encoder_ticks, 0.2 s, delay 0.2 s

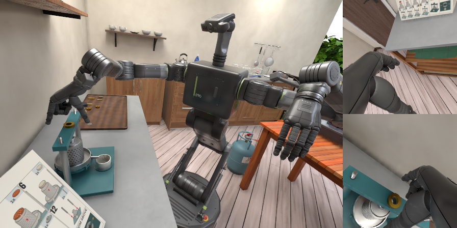R joints 92 27 -73 66 47 -94 70, 661 -233 233, 0 1 -100, 80 -60 -1, 71, tips 15 -12 123, 15 105 124, 6 42 77, -10 40 66, -21 39 60. L joints 98 93 -62 131 89 -85 38, 344 367 294, 0 0 -100, -100 1 0, 96, tips 15 12 123, 21 -106 124, 4 -106 125, -13 -107 122, -28 -104 102. Torso joints 272. Base. Camera 876 318 535, -76 -49 -42, -59 80 13
3100,2351,1222,2805,2583,981,2842,71,15,-12,123,15,105,124,6,42,77,-10,40,66,-21,39,60,3159,3110,1343,3535,3056,1077,2475,96,15,12,123,21,-106,124,4,-106,125,-13,-107,122,-28,-104,102,272,0,0,2048

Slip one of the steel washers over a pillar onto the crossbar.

3106,2365,1228,2822,2589,968,2838,59,15,0,124,15,98,125,7,43,75,-10,40,65,-21,39,60,3159,3110,1344,3536,3056,1077,2475,96,15,12,123,21,-106,124,4,-106,125,-13,-107,122,-28,-104,102,272,0,0,2048
